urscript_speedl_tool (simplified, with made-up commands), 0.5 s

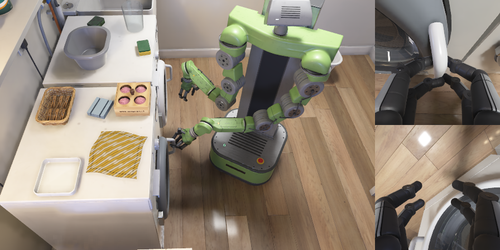R 2 1484 1391, -3 100 2, -62 0 -79, 50, tips 18 -33 146, 18 33 147, -18 33 147, -18 -33 146. L -76 1453 972, -72 69 -3, -3 1 100, 9, tips 18 15 146, 18 -10 145, -18 6 135, -18 15 148. Base. Camera 1914, 0 79 61, 100 0 0

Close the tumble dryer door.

right: speedl(in_tool([0.001, 0.000, -0.001, 0.00, 0.00, 0.00]), a=5)
right: rq_move(153)
right: set_thumb([0.000, 0.000, 0.000])
right: set_index([0.000, 0.000, 0.000])
right: set_middle([0.000, 0.000, 0.000])
right: set_ring([0.000, 0.000, 0.000])
left: speedl(in_tool([0.003, 0.001, 0.003, -0.01, 0.00, 0.01]), a=5)
left: rq_move(228)
left: set_thumb([0.000, -0.003, 0.000])
left: set_index([0.000, -0.008, 0.002])
left: set_middle([0.000, -0.052, 0.011])
left: set_ring([0.000, 0.008, -0.001])
set_base([0.000, 0.000, 0.000])
